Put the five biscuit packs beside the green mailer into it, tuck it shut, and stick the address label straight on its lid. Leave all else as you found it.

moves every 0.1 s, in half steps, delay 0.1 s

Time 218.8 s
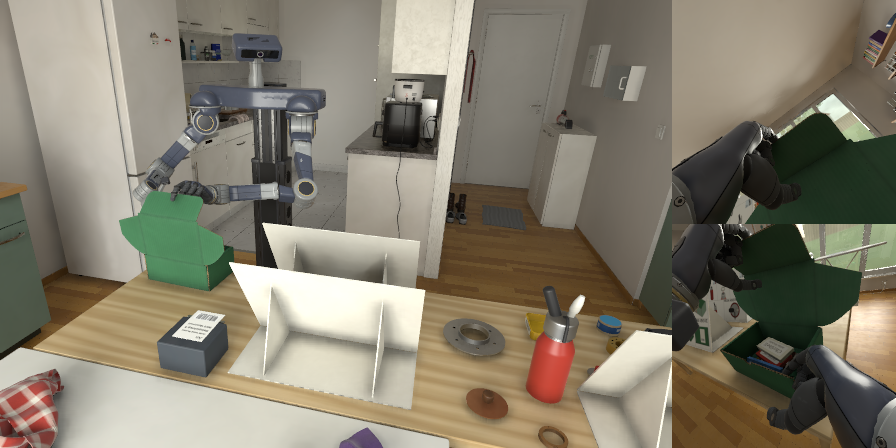C521 R372654597576564494492500400032t515514624i515578626m507544574r490540566l478539560e319623703 L386613558476537411509593536034t515486625i515418625m506457571r490459563l478460557e478622631

L506502513503498499500i500504501m500499504
Ri500498500 L512506532504498498500i500504500r500500502l501500501
L526500548507500500500m500500499r500501501
Ri500499500 L539488554511502505500r500501501
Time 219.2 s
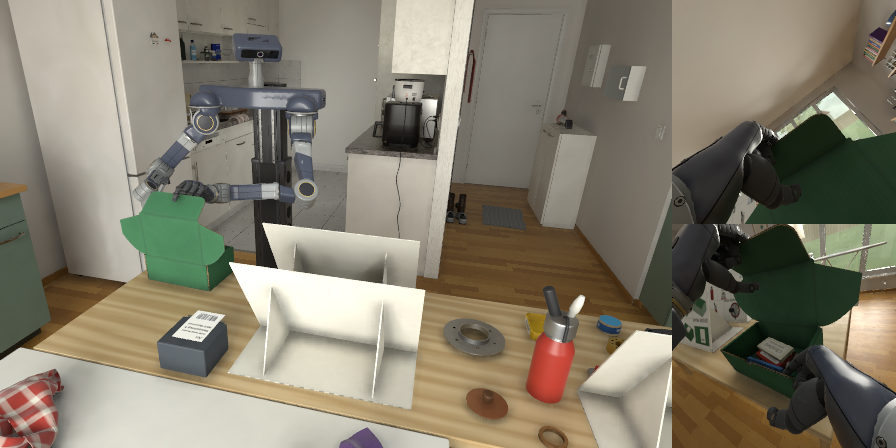C521 R372654597576564494492500400032t515514624i515578626m507544574r490540566l478539560e319623703 L387613561477539411510592538033t515486625i515420626m506456577r490459565l478460558e479624633

L554480552519504508500m500500498l500501501e547522538
L569476548527506510500e556518542
Ri500500499 L577472543530508512500e560516544
L578472541530508512500i501500500e556510542
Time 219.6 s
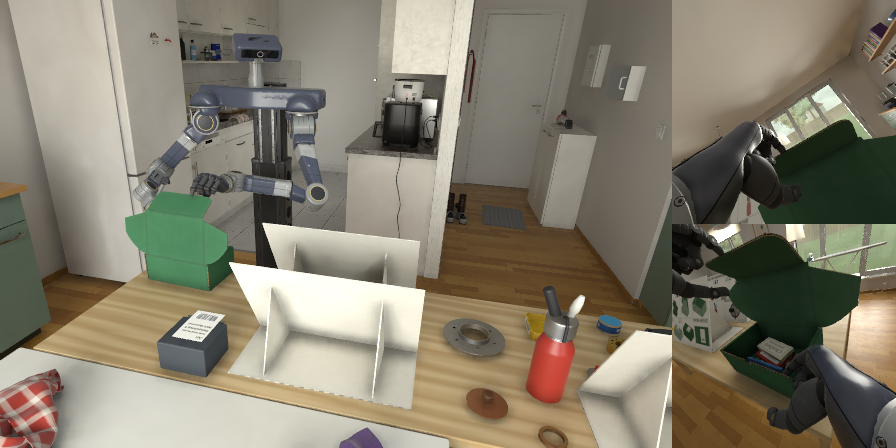C521 R372654597576564494492500400032t515514624i515578626m507544574r490540566l478539560e319623703 L398610572472550418506586550032t515486625i515422625m506456575r490460566l478461559e490629642

L576472540530506512500i500499500e554502535
L575472539532506514500e555492529
L574474537532508514500e557484523
Ri500500501 L575476532533508512500i500499500
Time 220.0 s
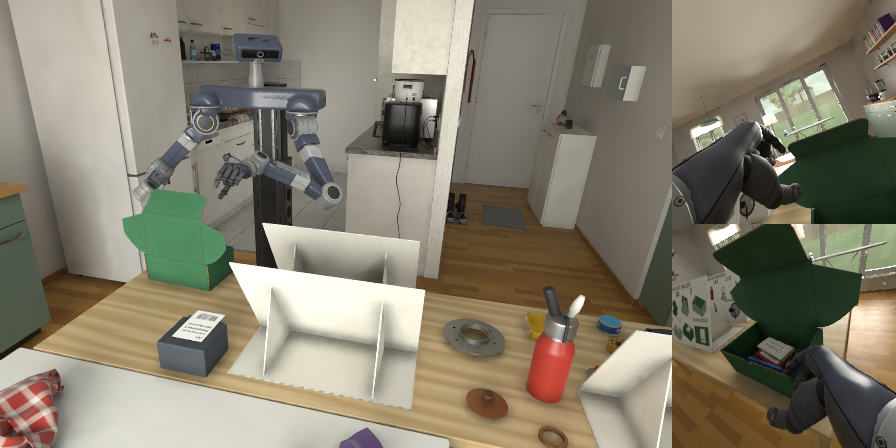C521 R372654597576564494492500400032t515514624i515578625m507544574r490540566l478539560e319623703 L415604582461564433501573569032t515486625i515422625m506456575r490460566l478461560e502630651

L565484514533508512500
Ri500501500 L550496490533508512500
L535508458533508512500e543458482
L522518430532508514500e534454470
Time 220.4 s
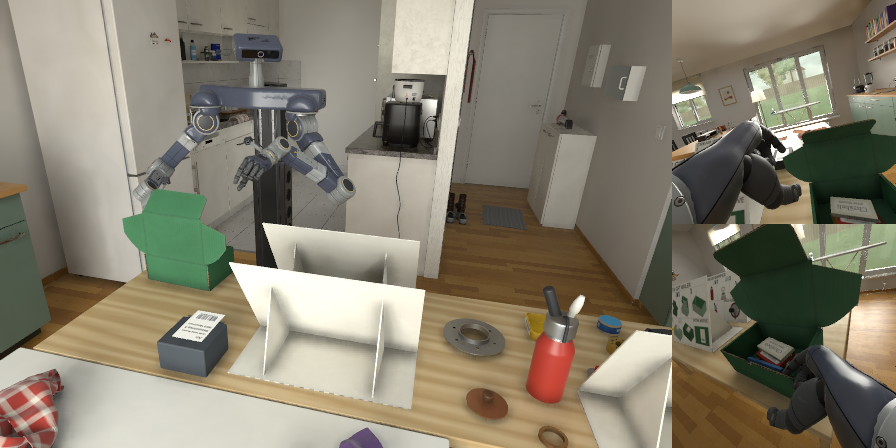C521 R372654597576564494492500400032t515514624i515579626m507544574r490540566l478539560e319623703 L428602585451573453499554584033t515486625i515421625m506456575r490460566l478461560e514625654

L515522414532508514500
L513524411532508514500
Rm499500500 L511526409530508512500
L511526409530506512500e496456452
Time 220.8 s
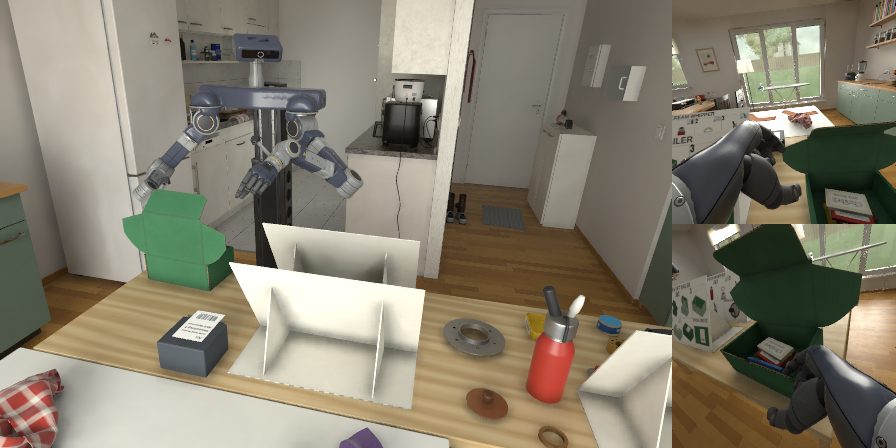C521 R372654597576564494492500400032t515514624i515579625m507544574r490540566l478539560e319623703 L432607568441577475500531595033t515486625i515421625m506456575r490460566l478461560e519615646

L511526409532506514500e486456448
L511528409529506514500e473464446
L509524424524506511500e469472453
L505518448519504508500e471480464
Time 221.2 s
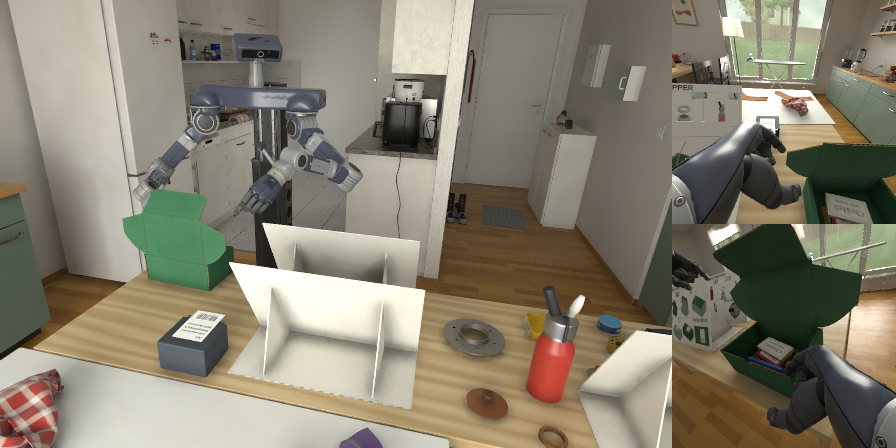C521 R372654597576564494492500400032t515514624i515579625m506544574r490540566l478539560e319623703 L435612549432573496504509600033t515486625i515421625m506456575r490460566l478461560e517605635

Rm501500500 L501510472511502505500
L501504491
hold
hold
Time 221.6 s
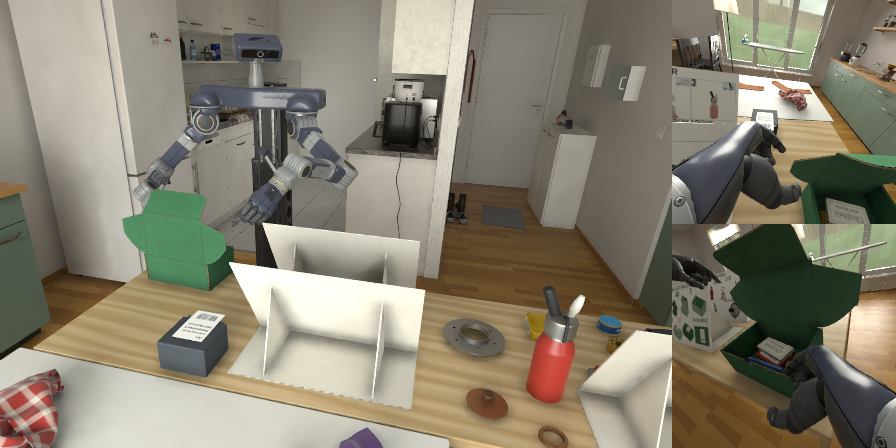C521 R372654597576564494492500400032t515514624i515579625m506544574r490540566l478539560e319623703 L435615541429570505506500600033t515486625i515421625m506456575r490460566l478461560e513602630

hold
L499500502
hold
Rm499500500 L498500503
L498500503
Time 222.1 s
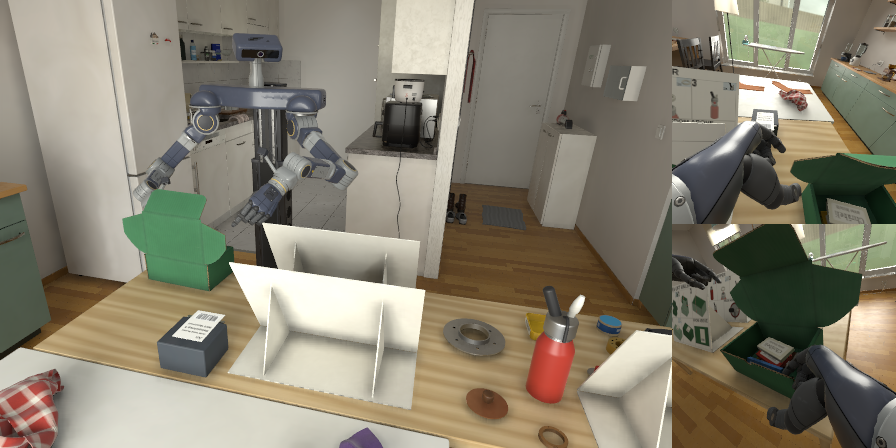C521 R372654597576564494492500400032t515514624i515579625m507544574r490540566l478539560e319623703 L435615541429571504506500600033t515486625i515421625m506456575r490460566l478461560e513603630

hold
hold
R500496500m500500501
R496482499
R489464498
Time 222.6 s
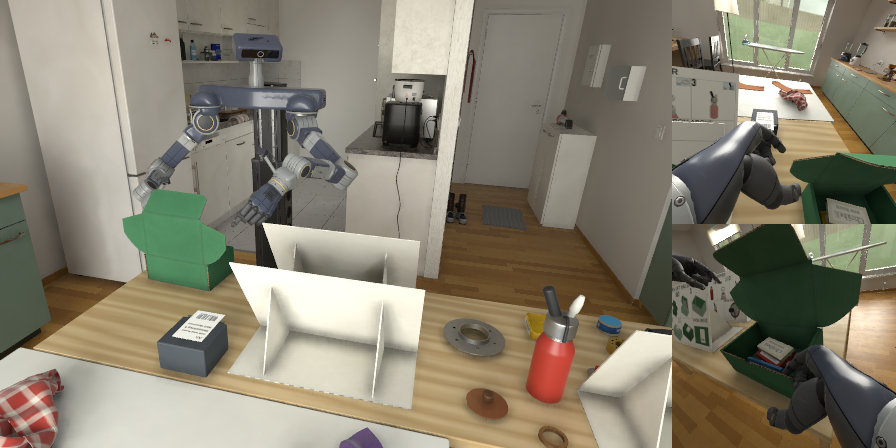C521 R372653597576564494492500400032t515514624i515579625m506544574r490540566l478539560e319623703 L435615541429571504506500600033t515486625i515421625m506456575r490460566l478461560e513603630

R480452501
R475446505m500500499
R476454508
R484468506e484482499
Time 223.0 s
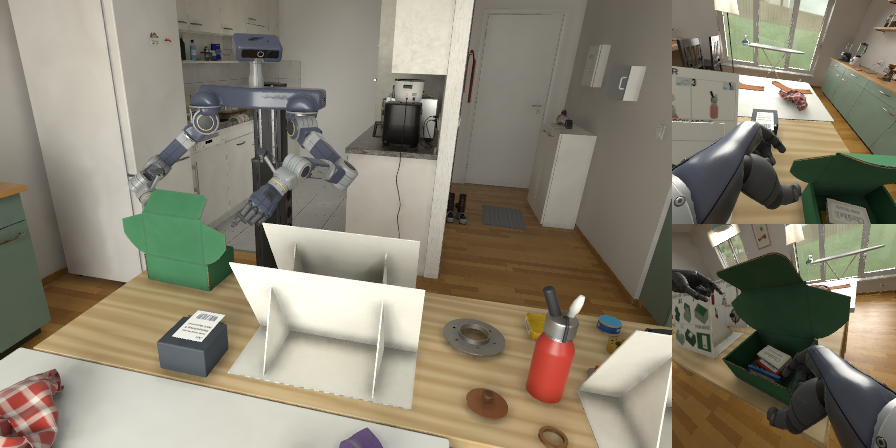C521 R368644597576564494492500400032t515514624i515580625m506544575r490540566l478539560e315619703 L435615541429571504506500600033t515486625i515421625m506456575r490460566l478461560e513603630

R492484505
hold
hold
hold
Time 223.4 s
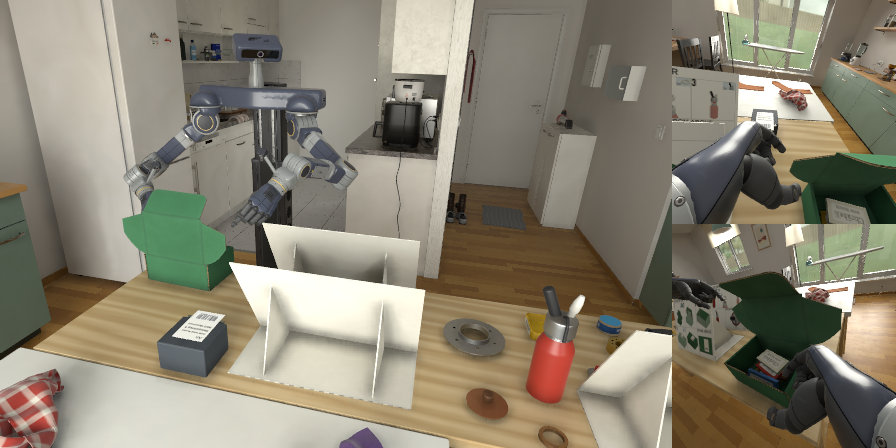C521 R366640597576564494492500400032t515514624i515580625m506544574r490540566l478539560e313617703 L435615541429571504506500600033t515486625i515421625m506456575r490460566l478461560e513603630

hold
R498496499499500502500
R495490492498500503500
R492484487494500506500e503502485
R489478481492500509500e508506481
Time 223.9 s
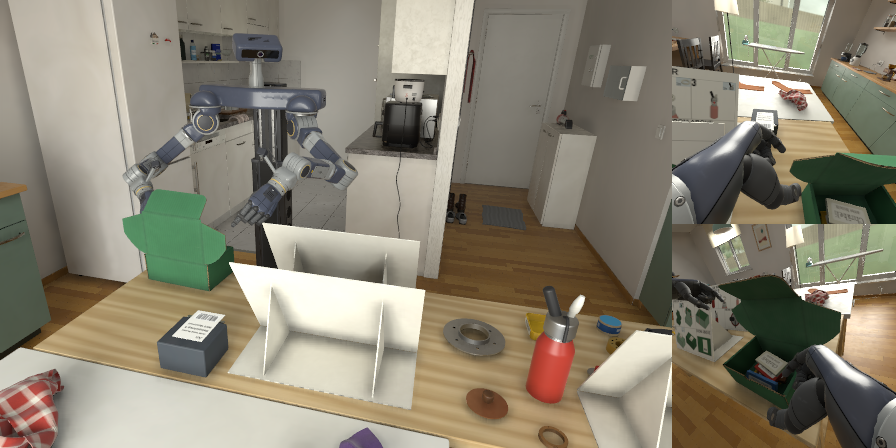C521 R365639596575566493492499400032t515514624i515580625m506544574r490540566l478539560e313616703 L435615541429571504506500600033t515486625i515421625m506456575r490460566l478461560e513603630

R486470477491500511500e506504476
R483464472490500512500e506502473
R479458467487502513500e508502469
R476452463486502515500e511502464
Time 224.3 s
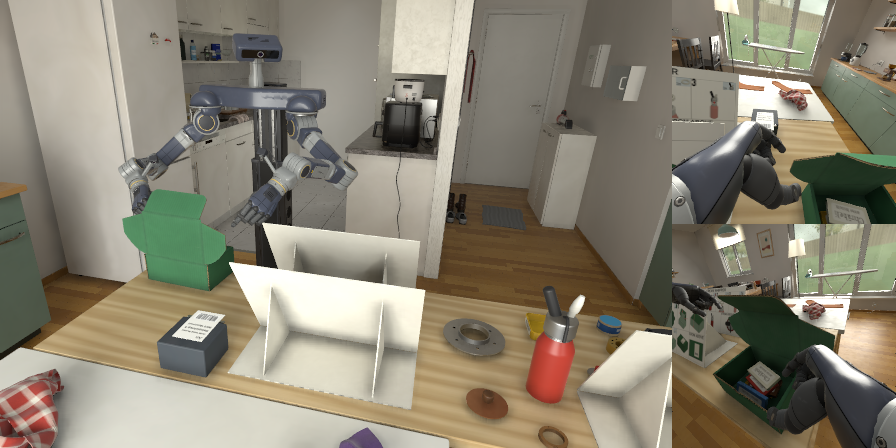C521 R361632590569571488493490401032t515514624i515580625m506544574r490540566l478539560e314618698 L435615541429571504506500600033t515486625i515421625m506456575r490460566l478461560e513603630

R472446463486504515500e512502460
R470442461486506515500e514504457
R469438460486506515500e518504454
R466436461484508513500e522502452
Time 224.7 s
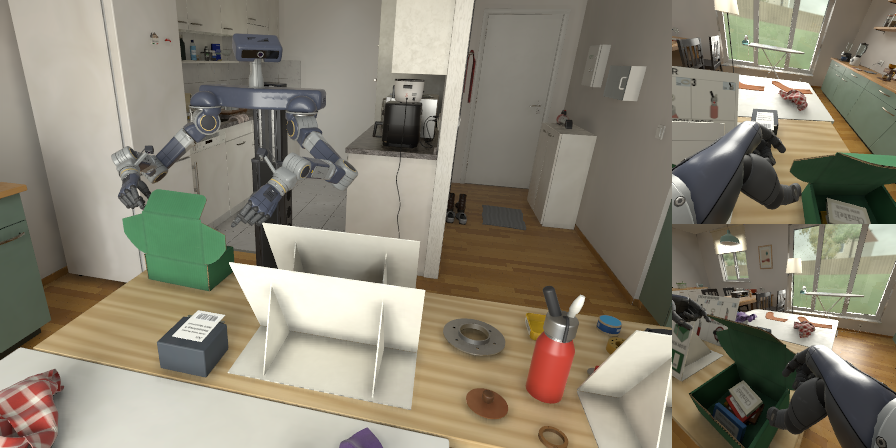C521 R354620580561576478491479403032t515514624i515580625m506544574r490540566l478539560e317618690 L435615541429571504506500600033t515486625i515421625m506456575r490460566l478461560e513603630

R464436464485510512500e526502453
R463438469489512510500e529502452
R462440470490514508500e531502449
R461446475491514506500e536502449
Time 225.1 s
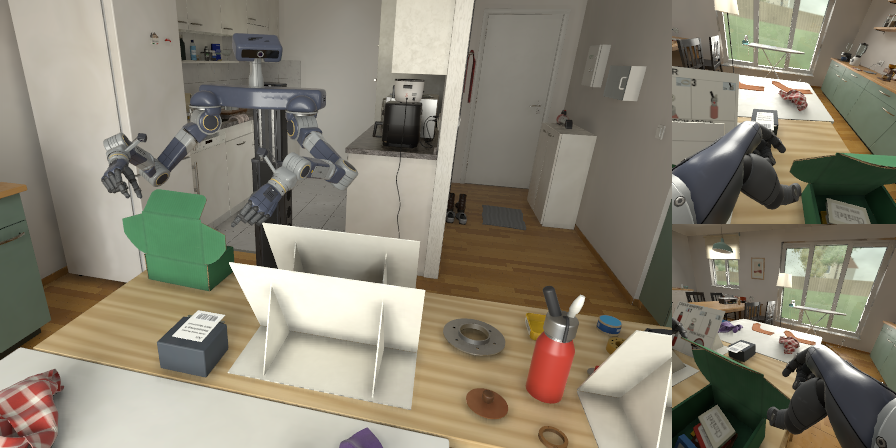C521 R346606571552578466486468406032t515514624i515580625m506544574r490540566l478539560e323619680 L435615541429571504506500600033t515486625i515421625m506456575r490460566l478461560e513603630

R462454478493514503500e539500451
R463462483496514499500e542500454
R465474487499514494500e543500456
R469484492502514494500e545498457
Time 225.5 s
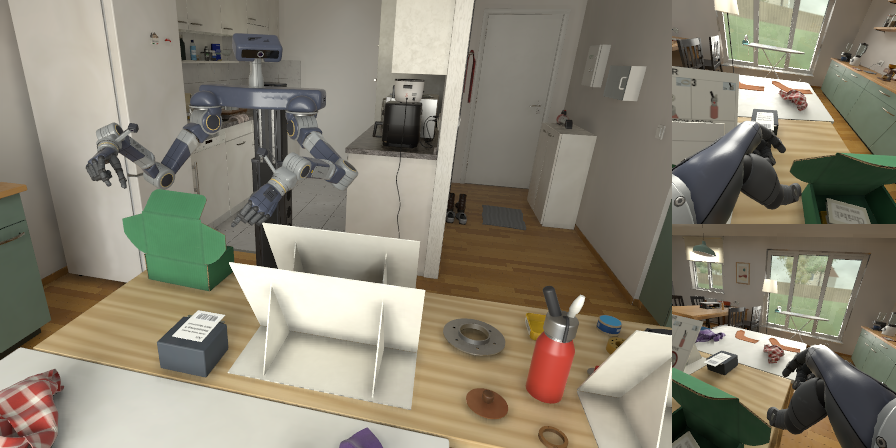C521 R337597566547577458477465409032t515514624i515580625m506544574r490540566l478539560e331619669 L435615541429571504506500600033t515486625i515421625m506456575r490460566l478461560e513603630

R473494494504512493500e546498459
R479506496507510490500e546496463
R484516499509510487500e547496469
R489522502510508488500e546496470
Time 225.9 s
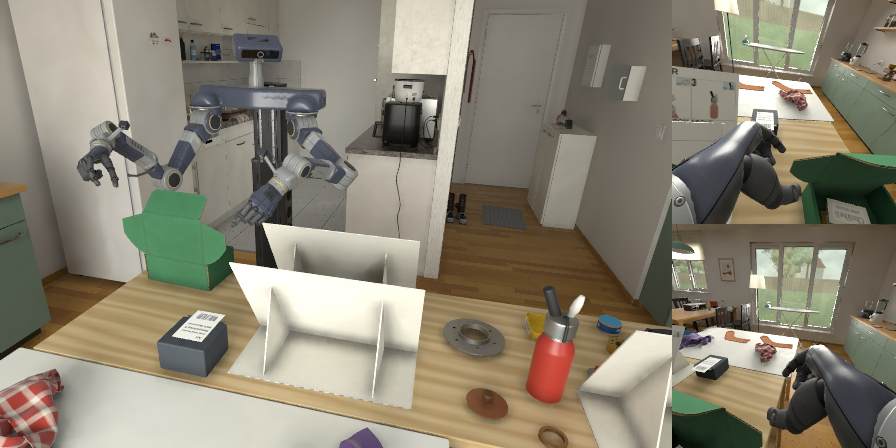C521 R332597564550575457466471410032t515514624i515580625m506544574r490540566l478539560e341619661 L435615541429571504506500600033t515486625i515421625m506456575r490460566l478461560e513603630

R496528502513506487500e544496474
R501532503513504487500e541494477
R504534505513504487500e539494480
R508536505513502487500e537496484
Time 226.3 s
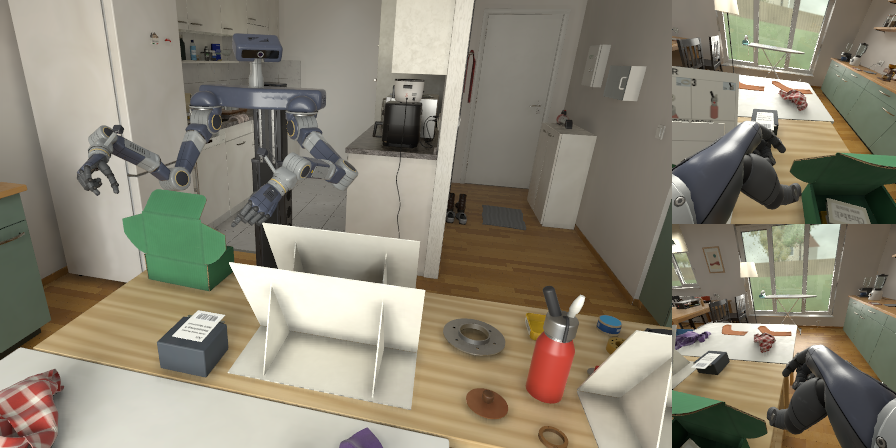C521 R331604564556574462460483410032t515514624i515580625m506544574r490540566l478539560e351618655 L435615541429571504506500600033t515486625i515421625m506456575r490460566l478461560e513603630

R513536506512502489500e532496488
R513532506511500490500e528496490
R512528508508500491500e523496491
R510522507507500493500e519496493
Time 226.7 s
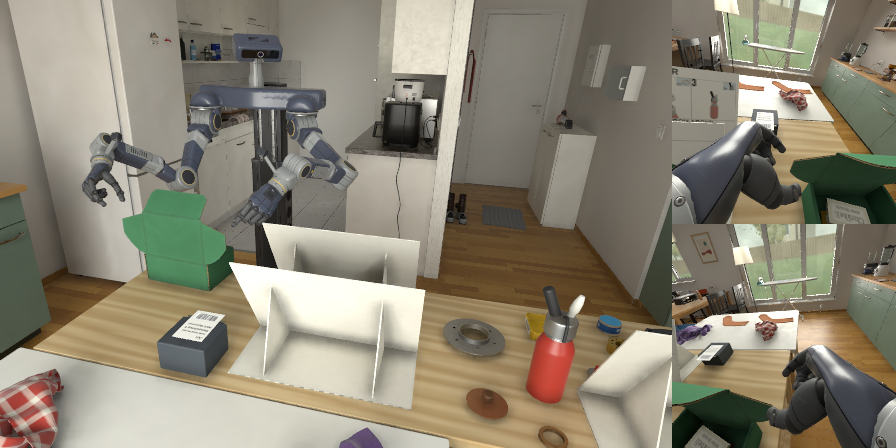C521 R334612565562572468459495409032t515514624i515580625m506544574r490540566l478539560e359618653 L435615541429571504506500600033t515486625i515421625m506456575r490460566l478461560e513603630

R508516505506500494500e513496494
R506508506504500498500e505496496
R502502504e501498498
R501500503500500500500
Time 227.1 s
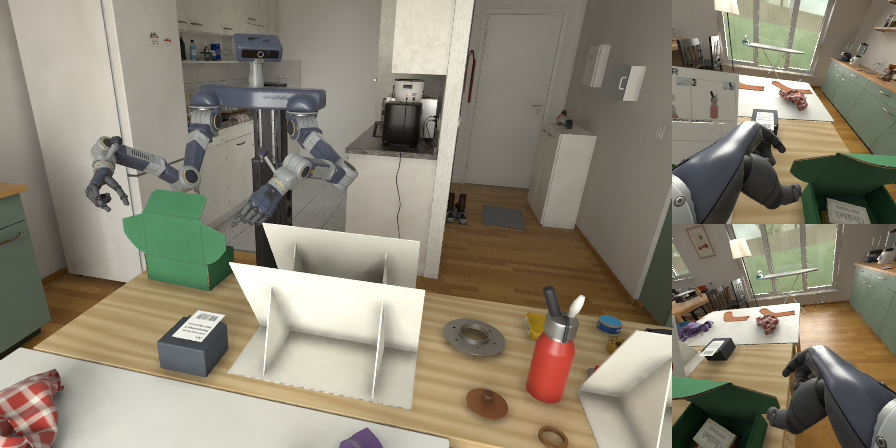C521 R336615566564571471458500409032t515514624i515580625m506544574r490540566l478539560e362617652 L435615541429571504506500600033t515486625i515421625m506456575r490460566l478461560e513603630

hold
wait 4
R498498503
hold
hold
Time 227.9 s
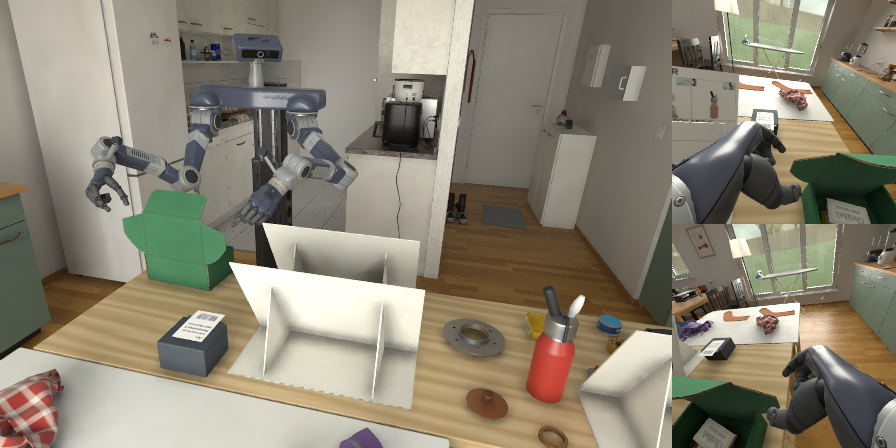C521 R336615566564571471458500409032t515514624i515580625m506544574r490540566l478539560e362617652 L435615541429571504506500600033t515486625i515421625m506456575r490460566l478461560e513603630

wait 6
R508510498500502500500t500505500i500495500 L488504490t500495500i500505500
R519520493500504500500 L475512479500502500500
R524528492500504500500t500505500i500495500 L468522484t500495500i500505500
R527530491500504500500t500504500i500496500 L464530493t500495500i500505500
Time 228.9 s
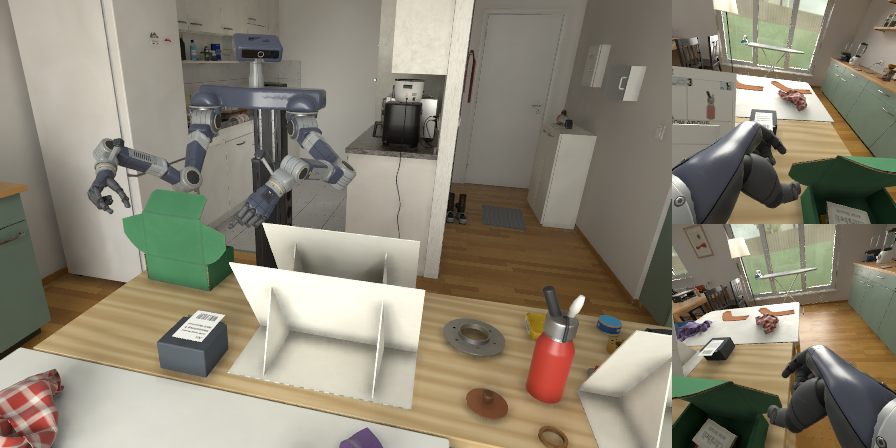C521 R338617565564571470457500410027t515518624i515576625m506544574r490540566l478539560e364619653 L433616538429570505506500600028t515483625i515424625m506456575r490460566l478461560e510602627

R527530491500506500500t500503500i500496500 L461534501t500495500i500505500
R527530491500506500500t500503500i500496500 L463534505t500495500i500505500
R523524494498504499500t500504500i500496500 L468528505t500495500i500505500e484506495
R518518495498504499500i500496500 L476522504t500495500i500505500
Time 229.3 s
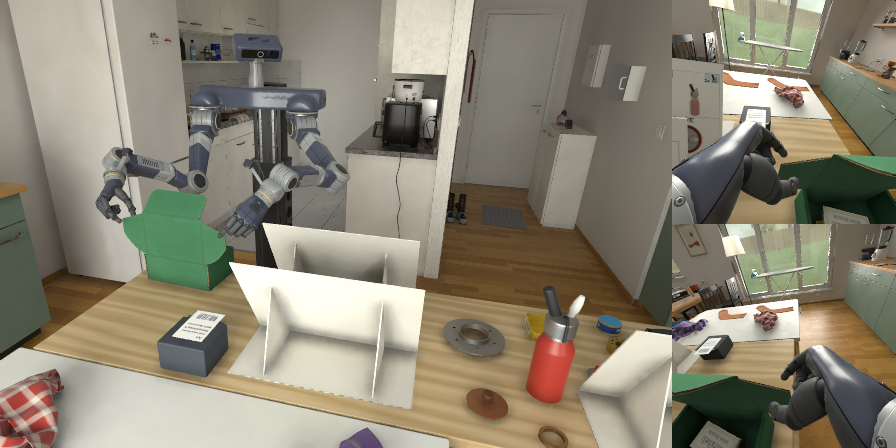C521 R344624563562571467454500411021t515522624i515572625m506543574r490540566l478539560e368623656 L425624537429570505507500600019t516477625i515430625m507456574r490460566l478461560e505605626

R508508498t500504500i500496500 L486512503t499495500i500505500
Rt500504500i500496500 Lt499495500i500505500
R501500503t500504500i500496500 Lt499495500i500505500
Rt500504500i500496500 Lt500494500i500506500
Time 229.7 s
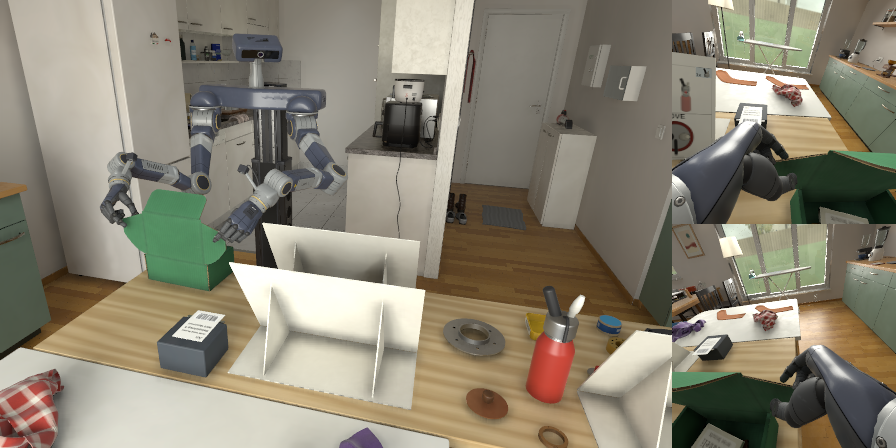C521 R346627562562571466452500412014t515526624i516567625m506543574r490540566l478539560e370624658 L421627537429571505507500600010t515471625i515436626m507456574r490460566l478461560e503606625

Rt500504500i500496500 Lt500494500i500506500
Rt500504500i500496500 Lt501494500i501506500
Rt500504500i500495500 Lt500494500i501506500
Rt499504500i500495500 Lt500494500i501506500
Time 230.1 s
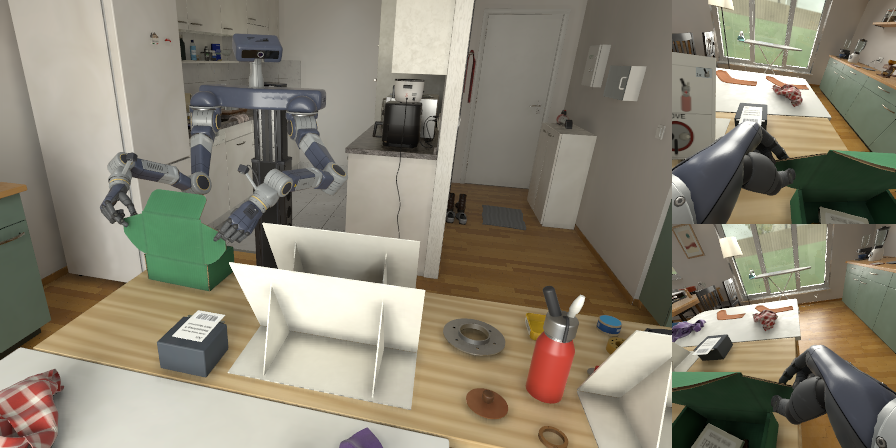C521 R346627562562571466452500412007t516531624i516563625m506543573r490540566l478539560e370625658 L421627537429571505507500600000t515464625i516443626m507456574r490460566l478461560e503606625

Rt499504500i500495500 Lt500497499
Rt499504500i500495500 Lt501487494i502514494m500500498r500500499l501500499
Rt500504500i500495500 Lt503475488i505526487m500500497r500500497l501500497
Rt500505500i501495500 L499498504t505466482i507532480m500500497
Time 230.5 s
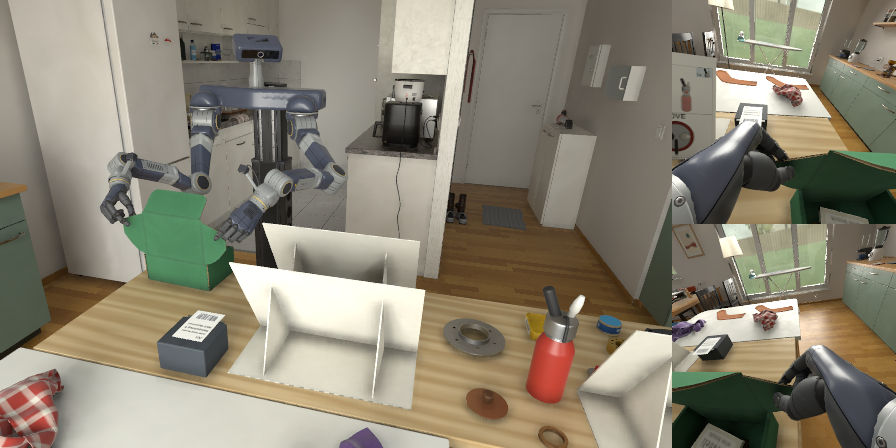C521 R346627562562571466452500412000t515536624i516557626m506543573r490540566l478539560e370624658 L421627537429571505507500600000t515461625i516447626m507456574r490460566l479461559e503606625

R501500506500508500500t500505500i500495500 L501496506500492500500i507531481m500500497r500500497l501500497
R502500508500516500500t500502500i500498499 L500496507500486500500m500500497r500500497l501500497
R503498509500518500500t501512495i502486494m500500499r500500498l500500499 L501496510498482499500m500500497r500500497
R505498508500520500500t503526488i505475487m501500497r500500497l501500497 L501498510498480499500m500500497r500500497l500500498
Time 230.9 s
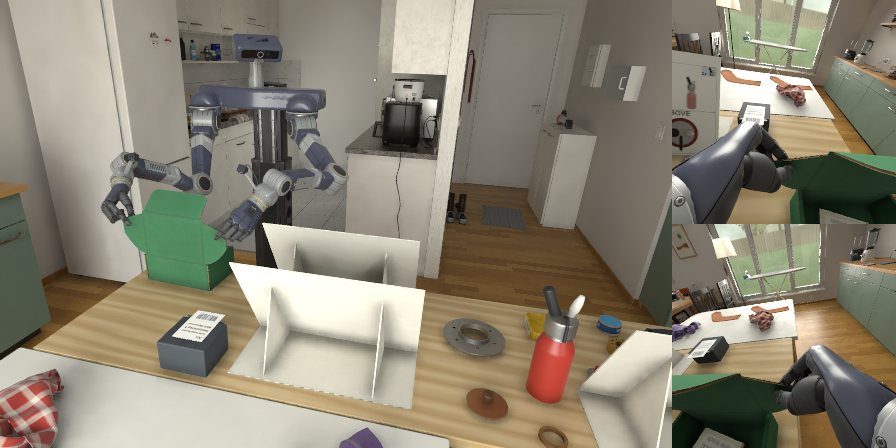C521 R346627562560571462447500415000t515538625i516553626m506544574r490540566l478539560e372626659 L421627538429571501501499600000t514459624i517448625m507456570r490460562l479461555e504606626

R505498508500520500500t505536480i507469481r500500497 L501498510500478500500
R505498508500520500500m500500497r500500497l501500497 L501498510500478500500m500500497r500499497l500499498
R502498508500522500500t506535482i507468481m500500497r500500497 L500498512500478500500
R502498508500522500500t506533483i507467481m500500497r500500497l500500498 L500498512500480500500t507468483m500500497
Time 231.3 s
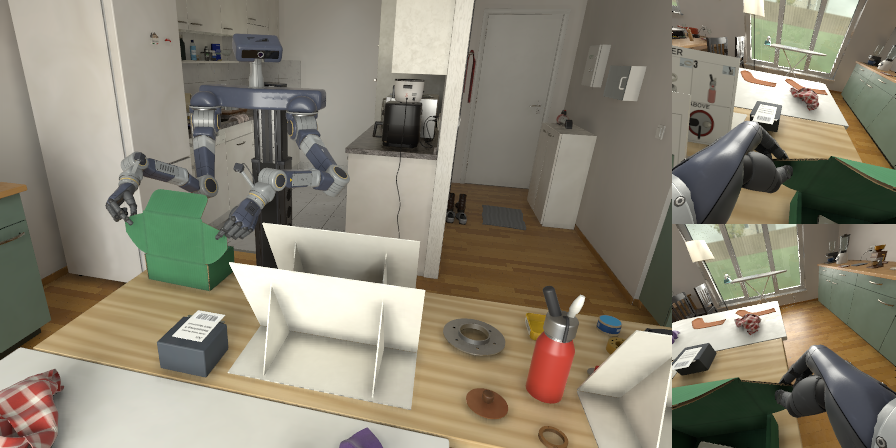C521 R347627563554571454435500424000t514541624i517551625m507544571r490540563l479540557e376629663 L422627539430571490485500599000t513459624i517448625m507456566r490460559l479461553e505609628

R503498509500520500500t507533483m500500497r500500497l500500498 L498498513500480500500
R505498510500520500500 L499498516500478500500m500499498r499499499l500499499
R507498512499522502500i507466480m500500497r500501497l500501498 L499498516500478500500e490512505
R508498513499522502500 L496498517500480500500
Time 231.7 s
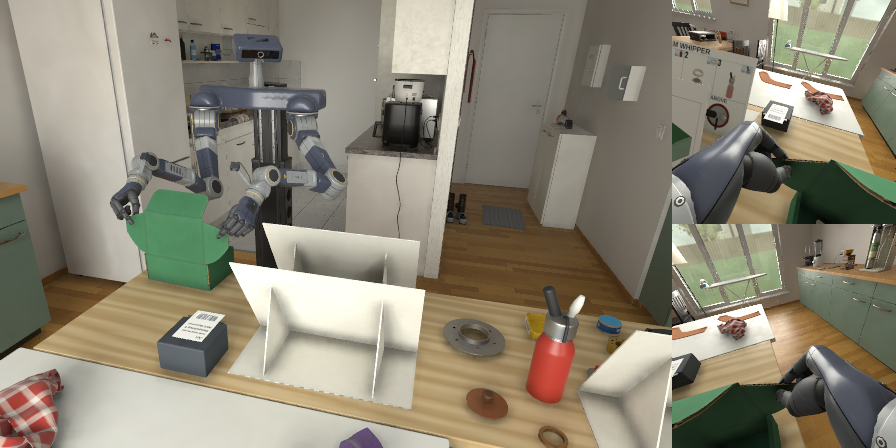C521 R348627564546571446423501436000t513541624i517552626m506544567r490540560l479540554e380631667 L422627541433571478469500595000t513458623i517448625m507456563r490459557l479460552e503613630

R508500513500520500500t508533483m500500497l500501498 L496498517500480500500t509469483i507532481r500498499l500499499
R510500511500520500500m500501498r500501499 L495498516498478499500
R512500510500520500500 L492498516498478499500
R512500510500520500500 L491498518500480500500
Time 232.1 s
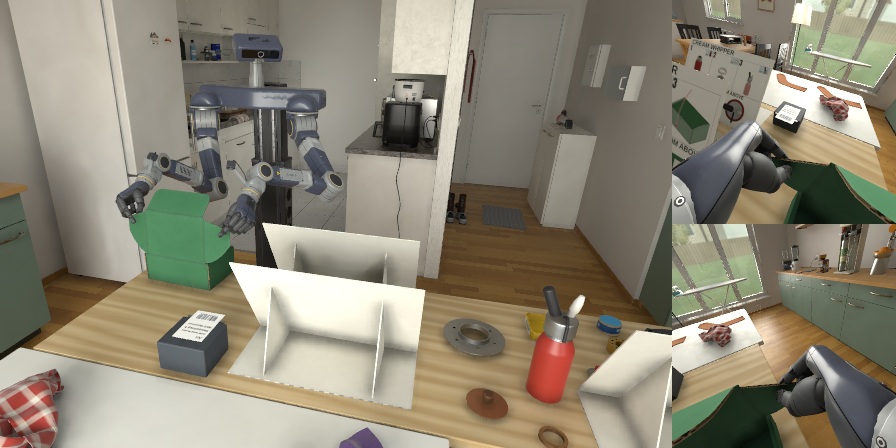C521 R349627567536571439414500449000t513541623i517552626m506544563r490541557l478541552e384633671 L422627543437571467454500589000t513458623i517448625m507455563r490457556l478458551e500616631

R513498509500520500500t509532483r499501499l500501499 L491498518500480500500
R516498508500520500500 L487500520500480500500
R519500508500520500500 L476500532500482500500e472504491
R522500507500520500500 L464500544500486500500e468502491
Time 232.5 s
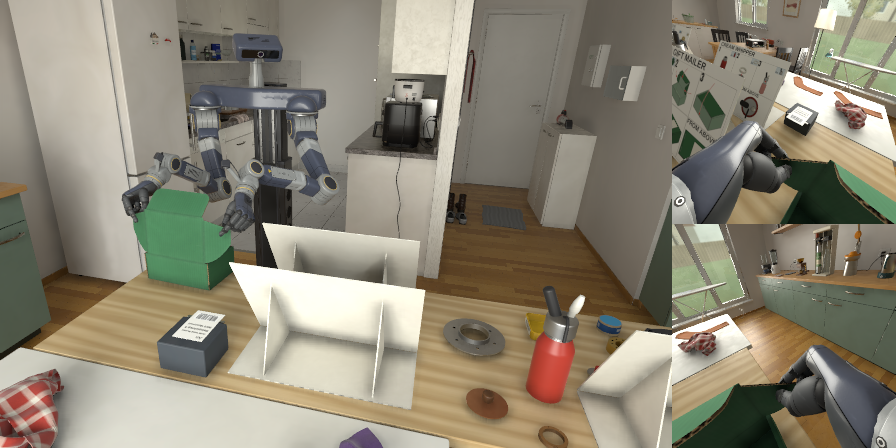C521 R350627568526571434407500464000t513541623i517552626m506545563r490542556l478542551e387634674 L422627546443571458440500580000t513457623i517447625m507455563r490457556l478458551e495618631

R537500510500518500500 L455498543500490500500e466502490
R552500512500514500500e529498514 L456498534
R557500508500510500500 L471498522
R551500502
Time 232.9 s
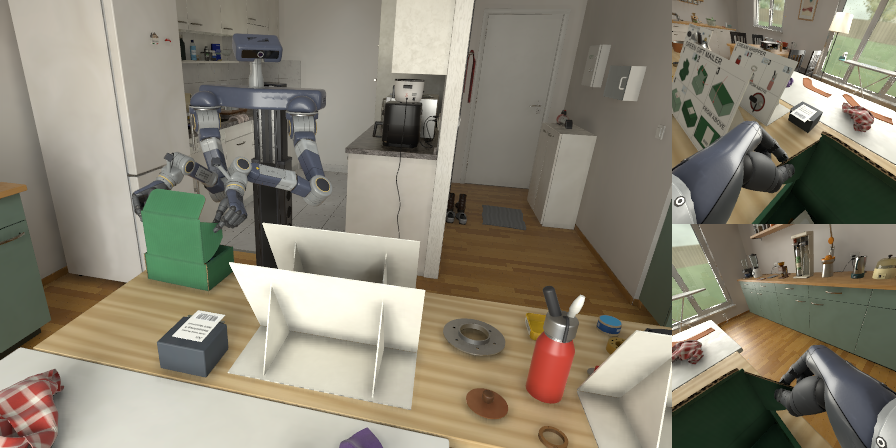C521 R356627571516571431403500478000t516541624i517552626m506545563r490542556l478542551e392634676 L415627553448570452433500574000t517459624i516447625m507455563r490457556l478458551e489619630

R532500499
R517500499
L490500505500504500500
R508500498
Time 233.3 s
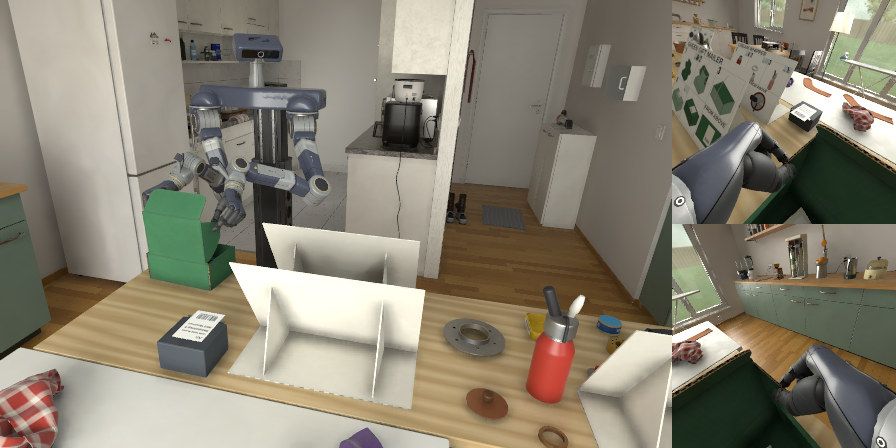C521 R362627571513571430402500481000t518540624i516553626m506545563r490542556l478542551e394634678 L414627553448571452432500573000t518459624i516447625m507455563r490457556l478458550e489619629

R512502500t503531484i507468482r500501499 L489500510t502471486i507530483
R524508504494496498500t502527488i506472486 L482506520496504507500t501475488i506527486
R537514510486496496500t501523490i505475488 L475514531492504512500t501478490i505524488
R537522517483496493500t500521491i504476489 L481522536488506514500t499480492i504522490
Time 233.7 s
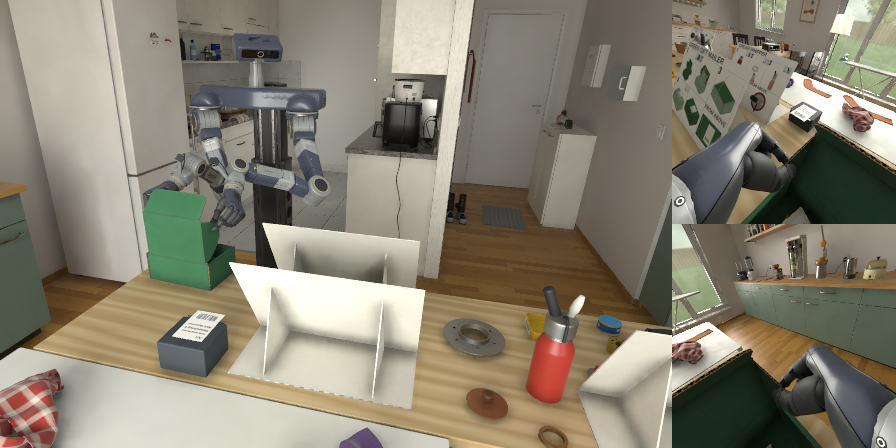C521 R363627572513569429402499481000t518540624i516553626m506545563r490543556l478542551e394634679 L414627554448569450432501573000t518459624i516446626m507455563r490457556l478458550e488620630

R527528520482494495500t499518493i505476490 L490528537487506516500t498483493i504522490
R521534523480494494500t497516493i504476490 L497532534489506517500t497485494i504522491
R519536522481494492500t497516494i504477491 L496536531489506517500i504521491
R516540520483494493500t497515494 L499538528489506517500t496486494e519536565
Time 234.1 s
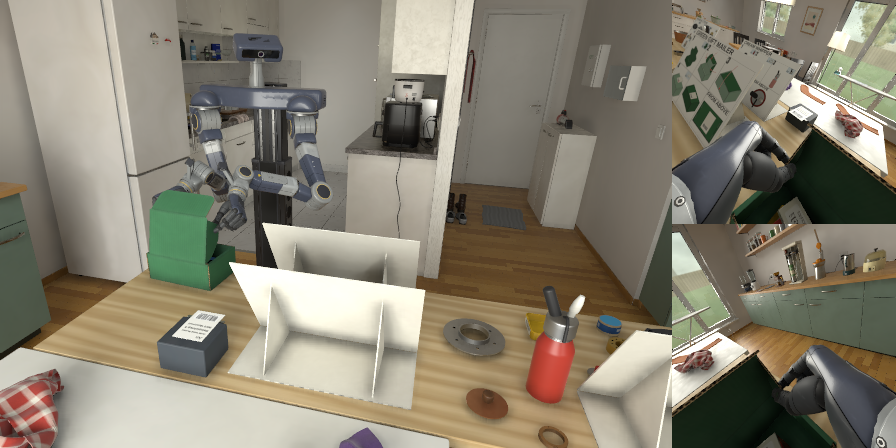C521 R367631577514558419402498482000t519541624i516556627m506545563r490543556l478542551e389640692 L414631561441558443431501573000t519459624i516444626m507455563r490457556l478458550e491628641

R513542520481494492500i503478491 L501542527489506517500t497486495e517534569
R510544518481494492500 L504544524489506517500i504520492
R506546516482496495500 L504544519490506515500
R505546515482496495500 L505546518488506514500t500483494i503518492
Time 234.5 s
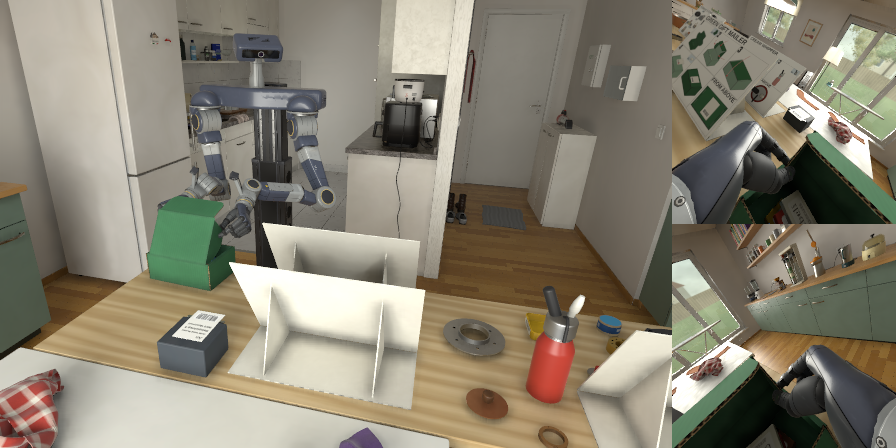C521 R367637582516544412402499482000t517538625i518555627m506545563r490543556l478542551e379644705 L416638565435544438431501573000t516462624i516446626m507455563r490457556l478458550e494636657

R506544513483494493500i501480492 L505546515488506514500i503518493
R505540510484494495500t501518494i501481492 L502542511491504513500t502483494
R505536508489496495500 L498534511492504512500i503517493
R505524503495496497500 L493522507e482508531
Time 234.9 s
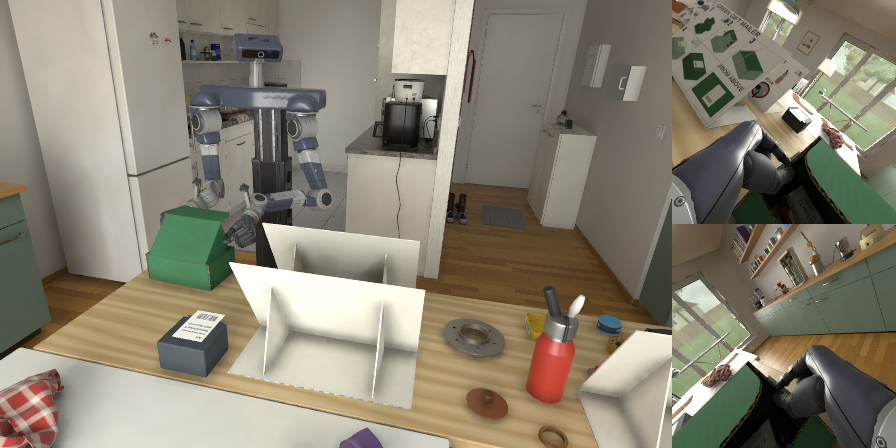C521 R367645585518530406402499481000t514537625i517554626m506545563r490543556l478542551e372645713 L418645568430530435432501573000t514462624i516446626m507455563r490457556l478458550e491642673

L492512505
Rt505519494i503482493
hold
Rt503514496i500486495 Lt503487496i502513495
